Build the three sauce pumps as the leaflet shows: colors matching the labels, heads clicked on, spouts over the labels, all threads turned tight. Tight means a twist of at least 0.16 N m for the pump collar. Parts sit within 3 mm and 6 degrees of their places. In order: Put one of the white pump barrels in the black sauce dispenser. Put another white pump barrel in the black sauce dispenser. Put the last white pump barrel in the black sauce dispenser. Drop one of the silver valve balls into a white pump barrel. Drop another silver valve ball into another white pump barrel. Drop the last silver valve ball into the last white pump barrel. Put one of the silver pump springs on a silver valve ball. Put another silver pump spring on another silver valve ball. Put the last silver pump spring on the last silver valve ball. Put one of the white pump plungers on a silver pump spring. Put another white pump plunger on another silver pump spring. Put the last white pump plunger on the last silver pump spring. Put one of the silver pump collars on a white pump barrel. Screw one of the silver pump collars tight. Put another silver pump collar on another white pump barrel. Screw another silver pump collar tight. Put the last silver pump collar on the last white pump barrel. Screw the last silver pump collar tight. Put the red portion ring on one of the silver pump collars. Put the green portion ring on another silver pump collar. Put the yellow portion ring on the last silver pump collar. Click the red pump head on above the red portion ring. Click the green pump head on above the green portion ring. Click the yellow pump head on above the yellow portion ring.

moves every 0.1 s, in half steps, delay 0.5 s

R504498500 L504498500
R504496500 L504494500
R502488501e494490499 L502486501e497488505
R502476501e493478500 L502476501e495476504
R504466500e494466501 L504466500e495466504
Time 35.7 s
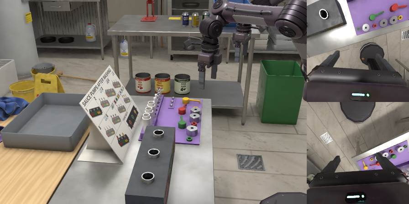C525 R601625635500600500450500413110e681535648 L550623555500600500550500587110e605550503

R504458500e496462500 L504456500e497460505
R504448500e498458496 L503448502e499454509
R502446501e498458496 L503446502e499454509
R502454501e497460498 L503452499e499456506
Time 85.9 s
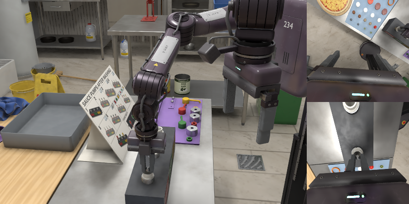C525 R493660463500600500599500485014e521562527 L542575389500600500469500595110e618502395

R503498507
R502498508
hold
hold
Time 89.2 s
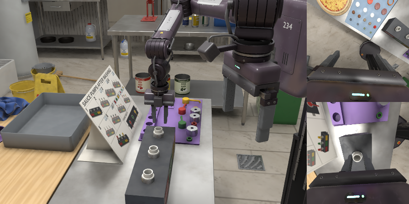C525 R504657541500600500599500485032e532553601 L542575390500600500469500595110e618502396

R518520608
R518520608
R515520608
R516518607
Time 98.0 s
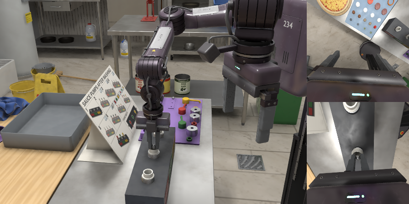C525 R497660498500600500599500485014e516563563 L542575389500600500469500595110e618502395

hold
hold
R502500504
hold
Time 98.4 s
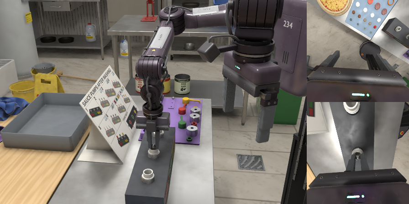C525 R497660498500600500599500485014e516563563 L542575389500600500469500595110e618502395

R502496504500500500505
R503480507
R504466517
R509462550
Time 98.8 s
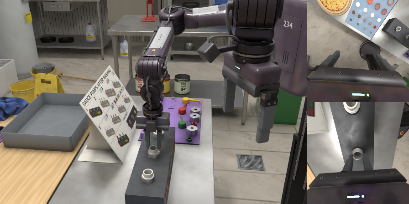C525 R497660498500600500599500485027e516563563 L542575389500600500469500595110e618502395

R513470586e515466575
R516488604e523466585
R517506609e532486586
R517516609e536500586
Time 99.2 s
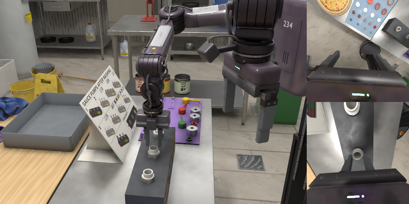C525 R497655500500600500599500486032e517561566 L542575389500600500469500595110e618502395

R518522608e544504581
R517522605
R517522605
R519522606
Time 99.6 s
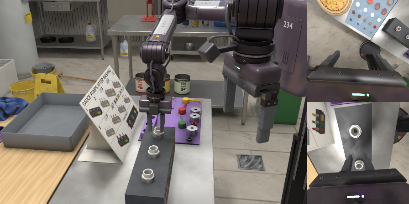C525 R500653520500600500599500485032e522556585 L543575390500600500469500595110e618502395

R518522608
R516520607
R516522607
R517522605
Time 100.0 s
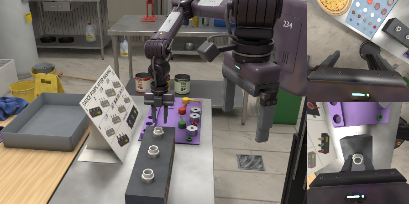C525 R504659546500600500599500486032e533557603 L542575390500600500469500595110e618502395

R516520604
R517520605
R517522605
R517522605
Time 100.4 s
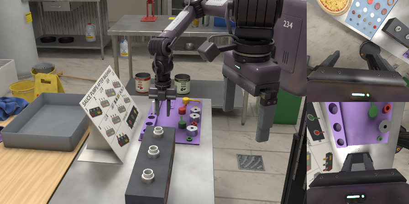C525 R507664570500600500599500486032e549558617 L542575390500600500469500595110e618502395

R517520605
R517520605
R517520605
R517520605e520504503
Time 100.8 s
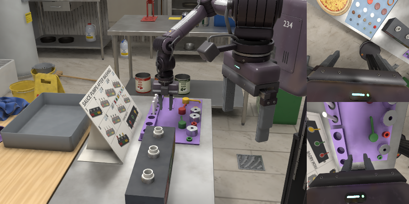C525 R511669593500600500599500486032e563558624 L542575390500600500469500595110e618502395

R517520602
R517520602
R518520603
R517520605
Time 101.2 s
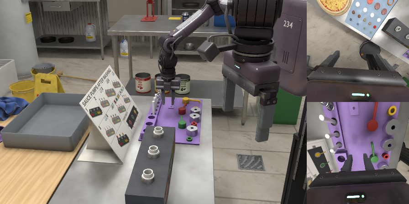C525 R514674617500600500599500486032e571557627 L542575390500600500469500595110e618502395

R516520604
R517520602
R515518597
R513514574
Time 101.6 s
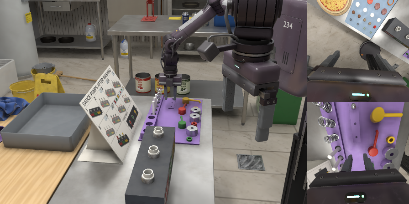C525 R517678637500600500599500485032e572558627 L542575390500600500469500595110e618502396

R508508547
R505502522
R504498505
hold
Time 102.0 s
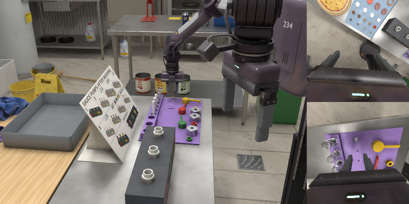C525 R520683660500600500599499486032e564561625 L542575390500600500469500595110e618502396

hold
hold
hold
hold
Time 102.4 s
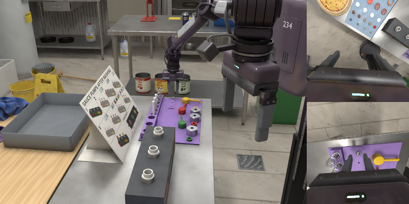C525 R521684666500600500599500486032e561563623 L542575390500600500469500595110e618502396

R504498498
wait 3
R502512497
R500528496
R499536497
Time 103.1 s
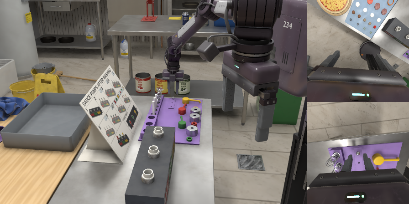C525 R521685666500600500599500485032e561563623 L542575390500600500469500595110e618502396

R501534498
R504520498e497524493
Re503510499
hold
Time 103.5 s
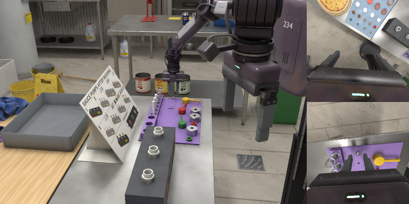C525 R521689666500600500599500485032e559565622 L542575390500600500469500595110e618502396

R501496498501500503479
hold
R503498499500500500500
R501498498
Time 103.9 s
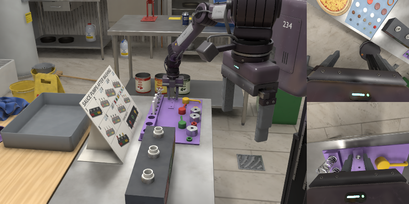C525 R521693666501600500599499485032e557569621 L542575390500600500469500595110e618502396

hold
R503498499500500500495
hold
hold
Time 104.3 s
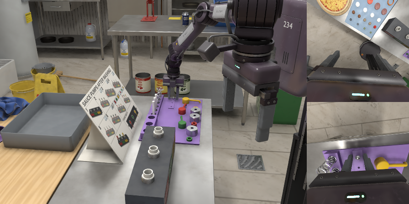C525 R521693666500600500599500485018e558569621 L542575390500600500469500595110e618502396

R503478499
R501460494
R497444467
R494438437
R491446412
R490462399
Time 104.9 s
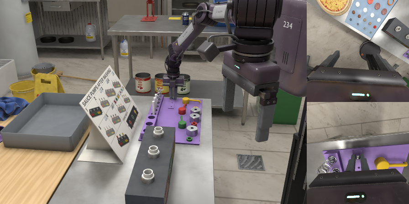C525 R521692666500600500599500485014e558568621 L542575390500600500469500595110e618502396

R487472396
R484474396
R484474396
R485474394
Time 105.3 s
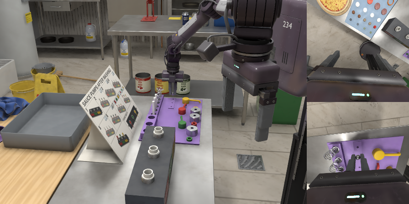C525 R520680654500600500599501485014e569558626 L542575390500600500469500595110e618502396

R487474396
R487474396
R487474396
R487474396
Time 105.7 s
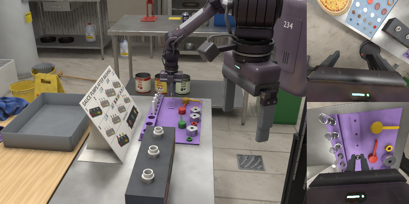C525 R516674634500600500599500485014e573556628 L542575390500600500469500595110e617502396

R487474396
R487474396
R487474396
R487474396
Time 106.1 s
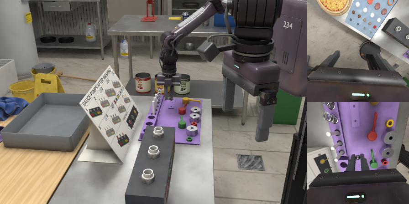C525 R513669611500600500599500485014e571556627 L542575390500600500469500595110e618502396

R487474396e434510471
R487474396
R484474396
R487476396
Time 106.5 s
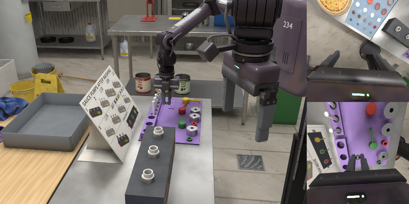C525 R509663585500600500599500485014e562559624 L542575390500600500469500595110e618502396

R487476396
R488480398
R487496400
R490512407e436504420
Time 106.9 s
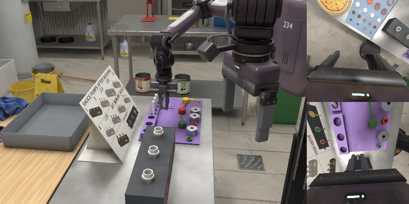C525 R506658565500600500599500485014e548561616 L542575390500600500469500595110e618502396

R494526437e455496439
R498530473e480504468
R502520497e493504489
R502506504e498502496
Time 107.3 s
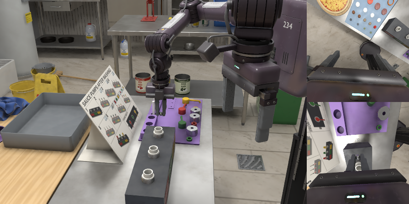C525 R502654539500600500599500485014e533563602 L542575390500600500469500595110e618502396

hold
R502500501
hold
hold
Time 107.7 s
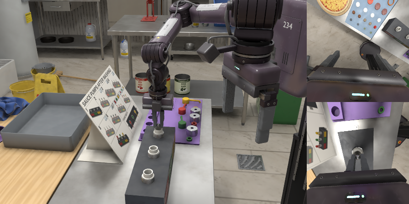C525 R501660530500600500599500485014e527563594 L542575389500600500469500595110e618502396

R501498503
R501498506
R501498506
hold
